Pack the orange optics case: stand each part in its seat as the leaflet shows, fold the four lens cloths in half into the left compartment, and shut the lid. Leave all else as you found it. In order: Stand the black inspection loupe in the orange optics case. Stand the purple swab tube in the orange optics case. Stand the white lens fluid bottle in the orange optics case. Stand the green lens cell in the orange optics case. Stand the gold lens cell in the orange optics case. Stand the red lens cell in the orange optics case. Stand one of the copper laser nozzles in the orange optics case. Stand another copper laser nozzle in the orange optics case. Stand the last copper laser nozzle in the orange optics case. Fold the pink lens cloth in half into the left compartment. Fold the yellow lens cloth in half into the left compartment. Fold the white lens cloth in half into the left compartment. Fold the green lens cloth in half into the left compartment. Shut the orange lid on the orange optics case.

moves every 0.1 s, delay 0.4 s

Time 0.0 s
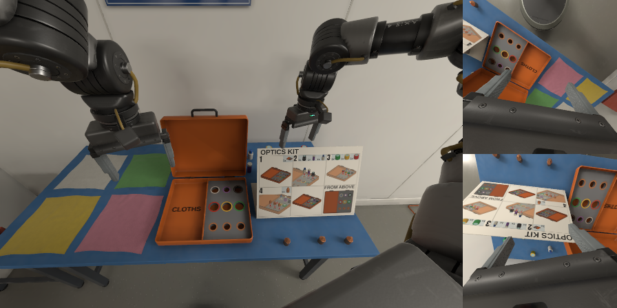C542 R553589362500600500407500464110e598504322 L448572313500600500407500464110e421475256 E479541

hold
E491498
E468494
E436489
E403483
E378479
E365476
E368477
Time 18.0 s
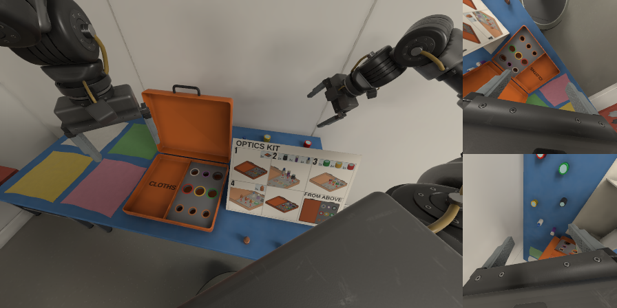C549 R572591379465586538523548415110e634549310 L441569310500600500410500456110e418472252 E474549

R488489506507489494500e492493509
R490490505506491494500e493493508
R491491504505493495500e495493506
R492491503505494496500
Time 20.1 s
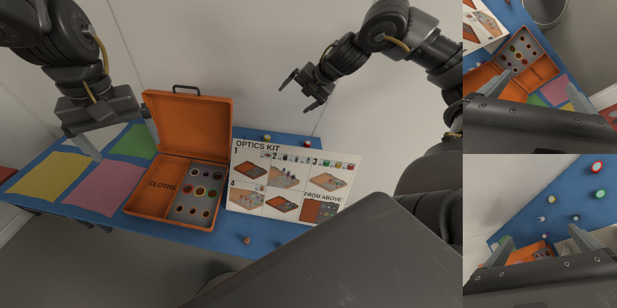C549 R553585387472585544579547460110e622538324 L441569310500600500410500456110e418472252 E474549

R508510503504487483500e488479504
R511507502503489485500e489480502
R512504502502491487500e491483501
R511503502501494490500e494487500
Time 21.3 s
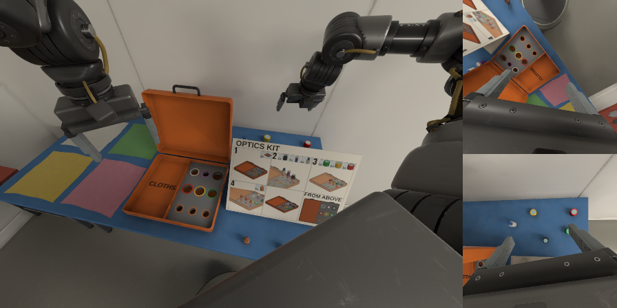C549 R557595389499588547600500501110e610521330 L441569310500600500410500456110e418472252 E474549

R499520494495501500500 L487503488500493500500e483501493
R499527492494502500494e497516508 L482505483500490500500e474503492
R498535490492502500500 L477507478500488500500e465506490
R498541489491503500494 L474508474500486500500e459509488
R498545488490503501500e493522511 L471509472500484500500e458510484
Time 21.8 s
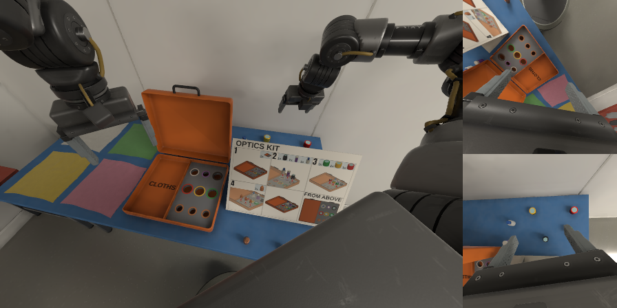C549 R557598388500589545600500500093e609521330 L439569308500600500412500452110e416471251 E474549

R499547488490503501493e495530511 L469509471500483500500e458512483
R500547490492503501500 L470509471499483500500e461513481
R500546493494503500494e493527509 L472508472499484500500e461516480
R500543496495503500500e492526508 L471508472500484500500e464516478
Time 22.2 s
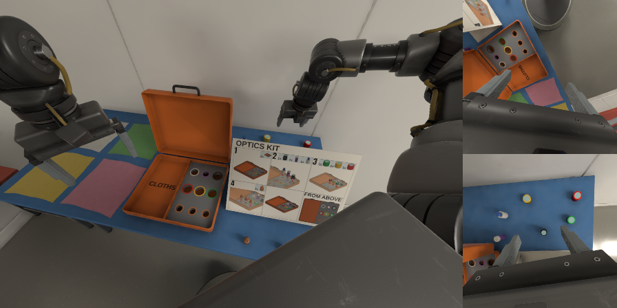C549 R557614384501594533600500497081e607527334 L429572298500600500423500436110e402474246 E474549

R499540497496502501494 L470509471500483500500e467515476
R499532498497502501500 L470509471500484500500e470515474
R500526499498502500494 L471509471499484500500e468521474
R501520499498501500500 L471509471499484500500e470522473
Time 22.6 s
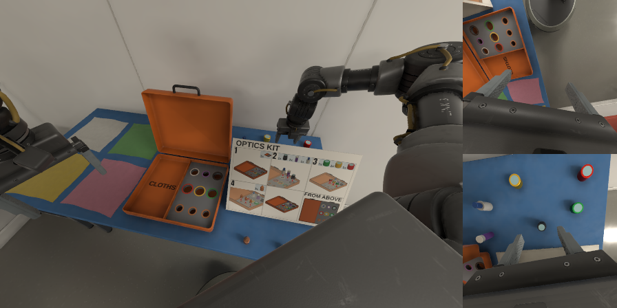C549 R556634380502597522600500492068e604539339 L416576286500600500441500419110e385480238 E474549

R500514499 L471509472500484501500
R500507500 L473508474500484501500
L476506476500486500500
R501500500500501500500 L480506479499489500500
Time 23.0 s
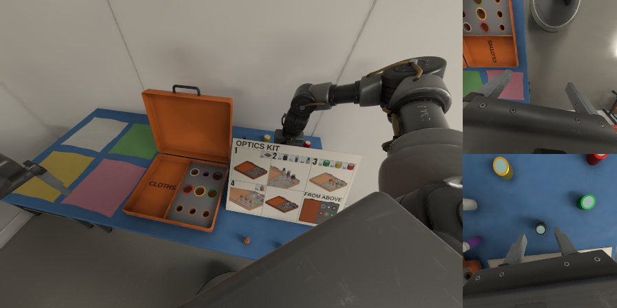C549 R556648380502598518599500489056e600547342 L404580274501600500462500407110e370487227 E474549

L484505484499491500500
L487504489500493501500
L491502492500495501500
L495501495500497500500
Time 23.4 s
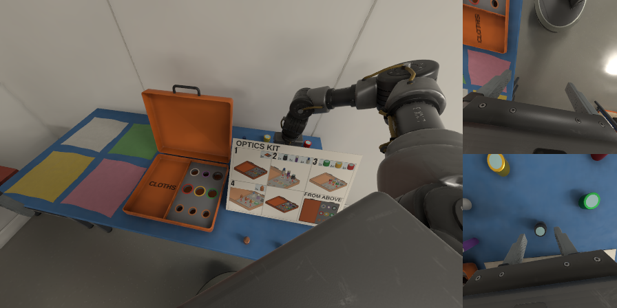C549 R557651380502599517599500489056e600549342 L393583263501600500483501401110e361495213 E474549

hold
hold
hold
R500505500
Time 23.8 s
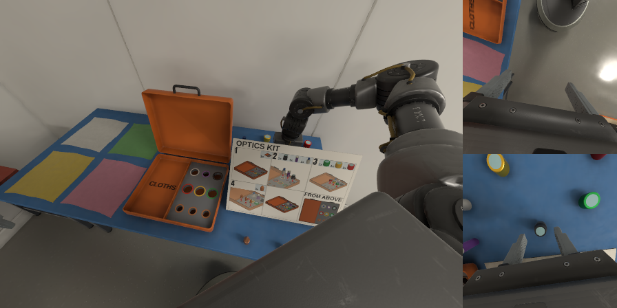C549 R557651380502599517599500488056e599549342 L388585258500600500493500400110e358499207 E474549

R500511500
R500518500
R499522500501499500500
R500521500
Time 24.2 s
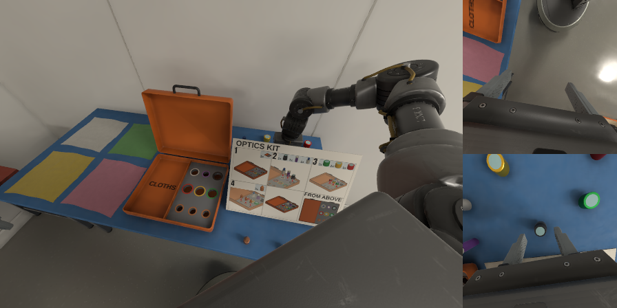C549 R557651380502599517599500488056e599549342 L388585258500600500493500400110e357499206 E474549

R500518500
R500514500500500501500
R500509500
R500505499
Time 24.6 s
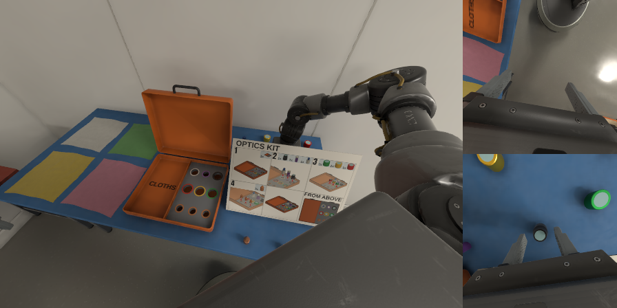C549 R556659380502598517599500489056e598553343 L388585258500600500493500400110e357499206 E474549

hold
hold
hold
R500499500500500500495
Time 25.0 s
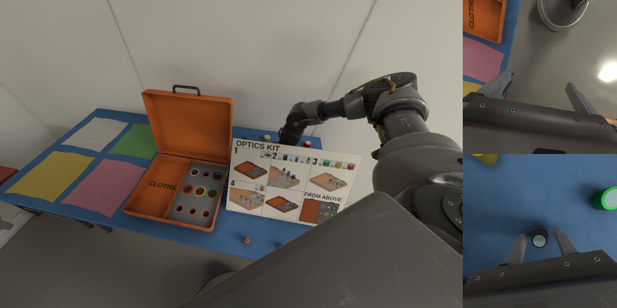C549 R557664380502598517599500489056e597557343 L388585258500600500493500400110e357499206 E474549

hold
R500500500
hold
R500500500500500500495
hold
R500500500500500500495
hold
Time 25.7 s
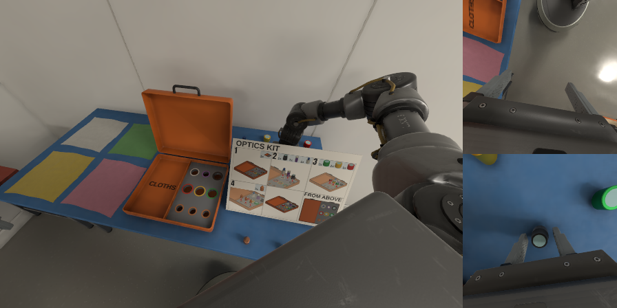C549 R556664380502598517599500489051e597557343 L388585258500600500493500400110e357499206 E474549

R500500500500500500495
hold
R500500500500500500495
hold
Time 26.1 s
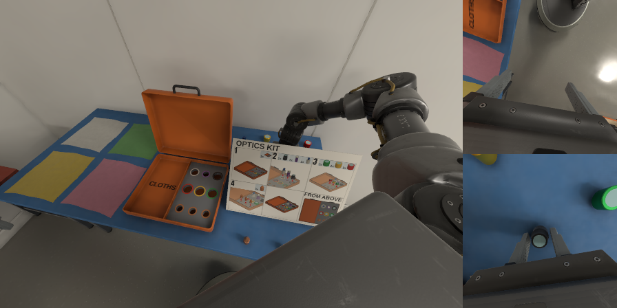C549 R556664380502598517599500489041e597557343 L388585258500600500493500400110e357499206 E474549

R500500500500500500495
hold
R500500500500500500495
hold
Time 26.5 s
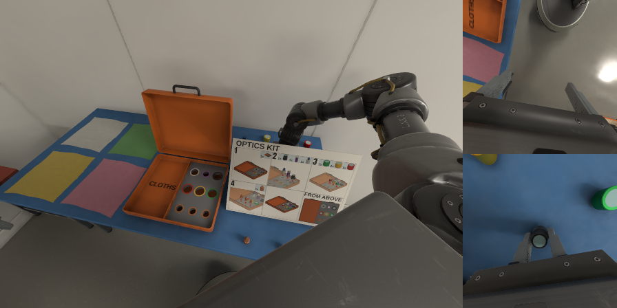C549 R556664380502598517599500489033e597557343 L388585258500600500493500400110e357499206 E474549

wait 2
R500493500
R500485501
R501475501
R500468501
R500460502
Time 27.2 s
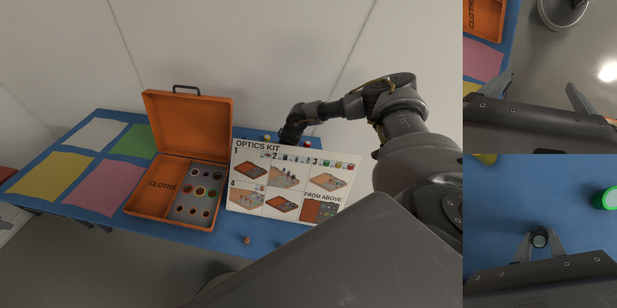C549 R556664380502598517599500489032e597557343 L388585258500600500493500400110e357499206 E474549

R500456503e508475495
R499454503502500499500e507474495
R497452504503499499500e506477495
R495453505505499499500e505479495
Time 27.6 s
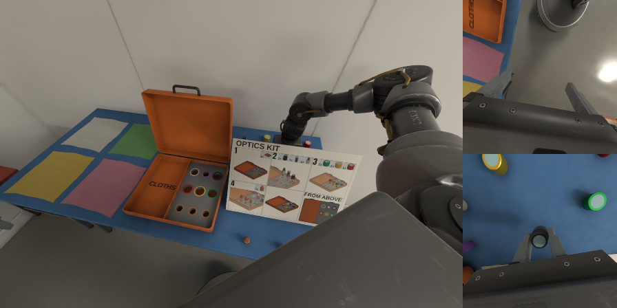C549 R556653381501598518599501489032e599552342 L388585258500600500493500400110e357499206 E474549

R493453506507499499500e504479495
R490453506510498499500e503479495
R487452507512497499500e500479496
R486453506513497499500e497478497
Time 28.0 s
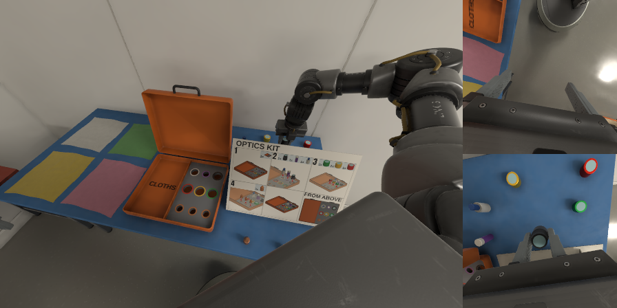C549 R556633382502598521599501490032e603542340 L388585258500600500493500400110e357499206 E474549

R484454505513498499500e491472498
R479457502512498499500e486468499
R474461498511498499500e478466501
R468467492510499499500e469464503
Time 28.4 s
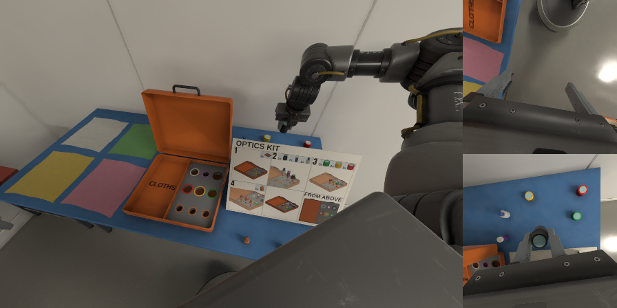C549 R551612385502593536600501493032e604533338 L388585258500600500493500400110e357499206 E474549

R463473488508500499500e459460503
R460482483505501499500e452466505
R459490479502501500500e447467502
R458496477501501500500e443469500
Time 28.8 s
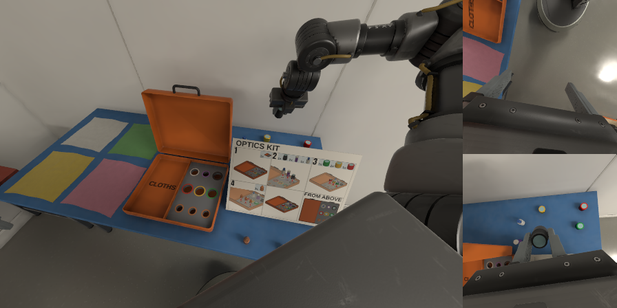C549 R542595385501585552600501496032e598520337 L388585258500600500493500400110e357499206 E474549

R459499476500502500500e443477499
R459500476e444485499
R458500476499502500500e443483493
R458501476499503501500e441482487
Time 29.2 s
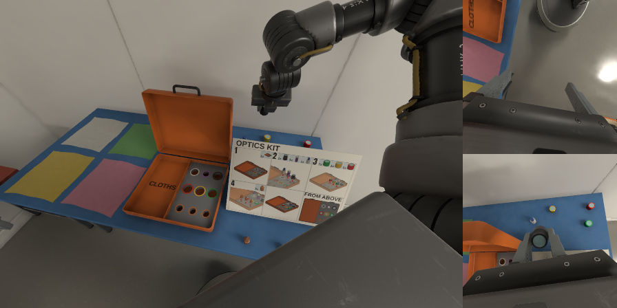C549 R525588377503582558600500495032e579505339 L388585258500600500493500400110e357499206 E474549

R459503477499503501500e445489487
R459507478499505501500
R460512480497508501500
R463519484495511502500
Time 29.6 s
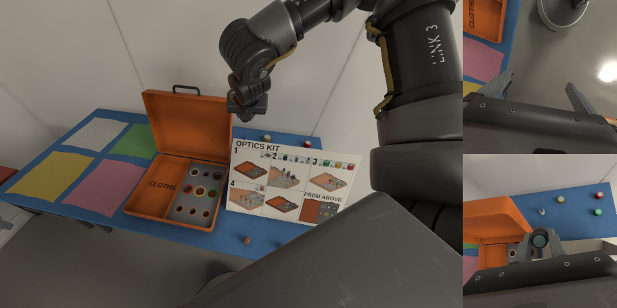C549 R507588367505582557600500492032e554496337 L388585258500600500493500400110e357499206 E474549

R467524488495513503500
R474528492494514503500
R480529495493515503500
R485528498494515504500
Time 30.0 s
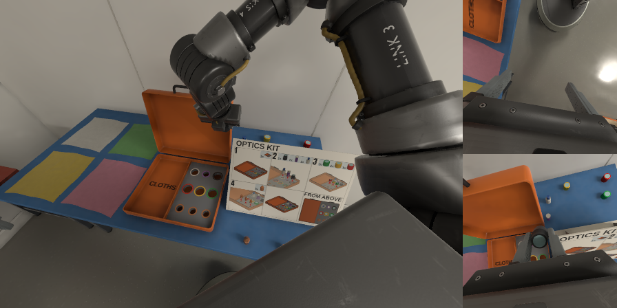C549 R490592358509584554598501482032e531495333 L388585258500600500493500400110e357499206 E474549

R486528499494516504500e483524504
R486529499494516503500
R485529498494515503500
R487531499494515504500
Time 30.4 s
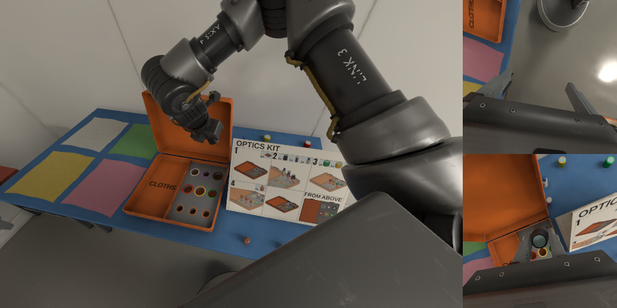C549 R480604355516589543592502461032e517505333 L388585258500600500493500400110e358499206 E474549

R490535500493514504500
R495541502493514505500
R500545503494513506500
R506546504495511506500 L501500500
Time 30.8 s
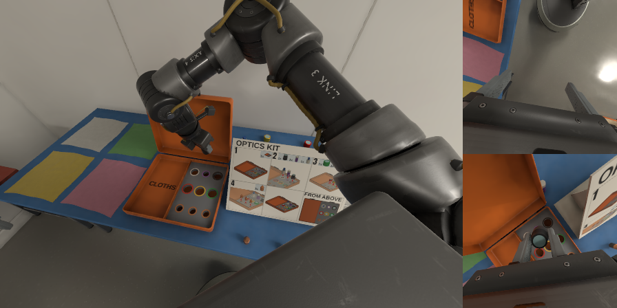C549 R473616354521593531581502441032e510516335 L388585258500600500493500400110e358499206 E474549

R509545504496509505500
R512541504497507505500
R513536503498506504500
R515527502498503503500
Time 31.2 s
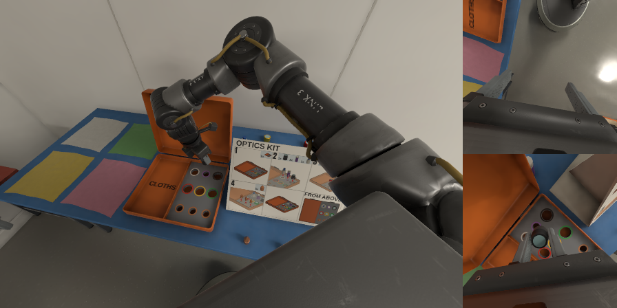C549 R472634355519597517567500426032e509531340 L388585258500600500493500400110e357499206 E474549

R516519501499501501500
R514512500
R510508499
hold
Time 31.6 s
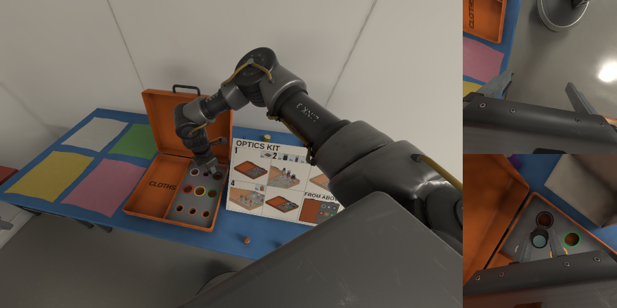C549 R477651356514598511559501419032e515545345 L388585258500600500493500400110e357499206 E474549

R501501500
R500500500
hold
hold
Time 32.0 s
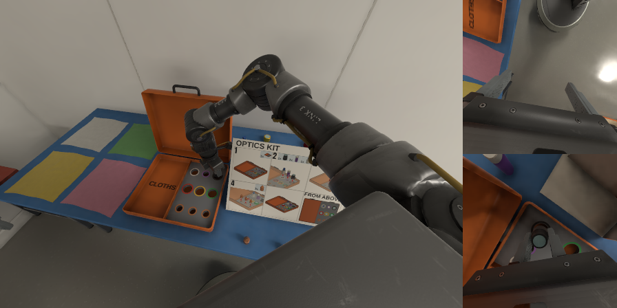C549 R482656357514598511559501419032e519549347 L388585258500600500493500400110e357499206 E474549

R500502500
R500504499
R500506499
R501506500
R501506500
R500505500
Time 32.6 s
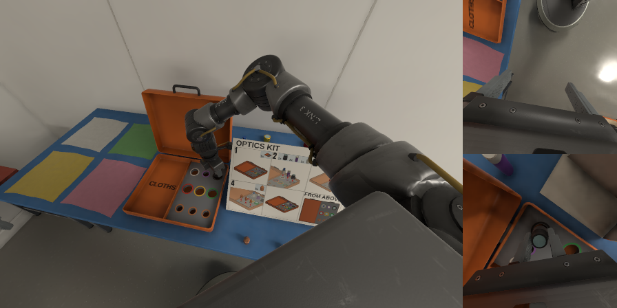C549 R482657357514598511559501419032e520550347 L388585258500600500493500400110e357499206 E474549

R500505499
R500505500
R500504500
R500503500
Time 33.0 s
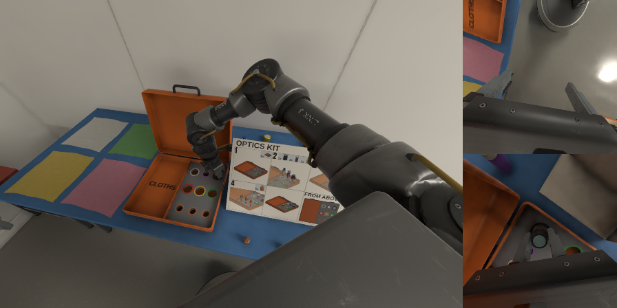C549 R482659356514598511559501419032e519552347 L388585258500600500493500400110e357499206 E474549

R500502500
hold
hold
hold
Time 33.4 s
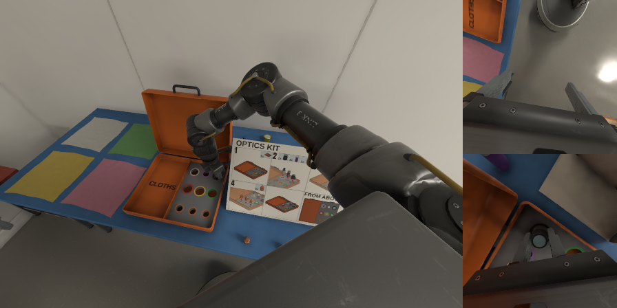C549 R482661356514598511559500419032e519553347 L388585258500600500493500400110e357499206 E474549

R500500500500500500514
hold
hold
hold
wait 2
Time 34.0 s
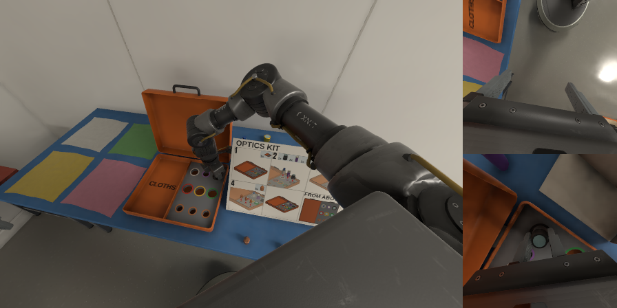C549 R482662357514598511559501419032e519554347 L388585258500600500493500400110e357499206 E474549

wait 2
R497494498
R494487496
R490479495
R487473495501498499500
R485466495502495498500
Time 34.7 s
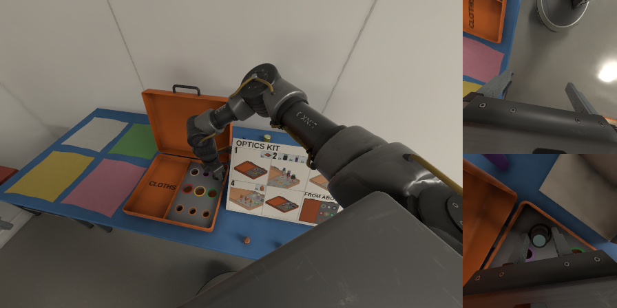C549 R482662356514598511559500419046e519554347 L388585258500600500493500400110e357499206 E474549

R485460496503493497500
R485456497504491496500
R487455498504490495500
R491455498505489495500
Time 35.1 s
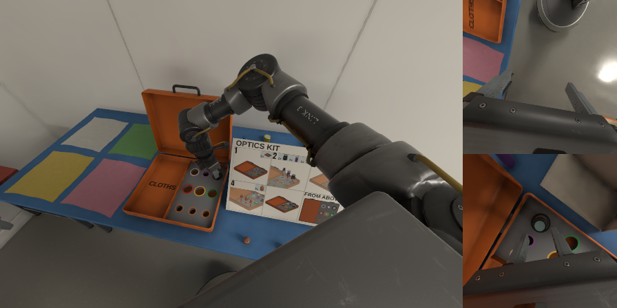C549 R477652354514598512560501420046e516549346 L388585258500600500493500400110e357499206 E474549

R495455499506487495500e489458484
R502458500506486495500e493455483
R508461501506485495500e502459487
R514466501506485496500e510467492
